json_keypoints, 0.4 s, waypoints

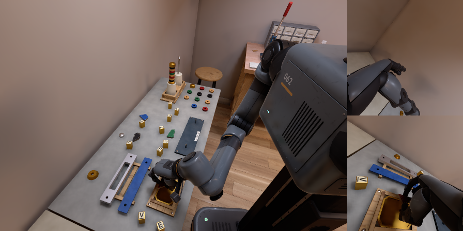R 428 1 910, 0 -1 -100, 81 -58 1, 8, tips 17 28 108, 25 62 109, 6 44 69, -13 41 62. L 518 308 1289, 45 -88 -16, -86 -47 19, 96, tips 17 13 122, 29 -106 123, 6 -107 125, -18 -107 121. Base. Camera 405 326 1519, 0 -76 -65, -100 -4 5
{"right": {"points": [428.2, 1.9, 1030.4, 416.9, 8.9, 910.3, 439.8, -7.4, 910.5], "thumb": [16.9, 28.2, 107.6], "index": [25.3, 61.5, 109.3], "middle": [5.6, 44.0, 69.0], "ring": [-13.3, 41.1, 61.8]}, "left": {"points": [464.1, 414.0, 1308.0, 467.7, 281.0, 1299.8, 567.6, 335.7, 1277.7], "thumb": [16.9, 12.6, 122.0], "index": [29.1, -106.0, 123.5], "middle": [5.6, -106.9, 124.6], "ring": [-18.0, -107.0, 121.0]}, "base": [0.0, 0.0, 0.000]}

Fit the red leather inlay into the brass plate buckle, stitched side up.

{"right": {"points": [428.4, 1.6, 1016.4, 417.9, 8.2, 896.3, 438.7, -6.6, 896.4], "thumb": [17.7, 29.7, 107.0], "index": [25.3, 58.6, 108.1], "middle": [5.6, 44.0, 68.9], "ring": [-13.2, 41.2, 61.8]}, "left": {"points": [464.1, 413.8, 1307.6, 467.7, 280.8, 1299.4, 567.6, 335.4, 1277.3]}, "base": [-0.1, 0.0, -0.001]}
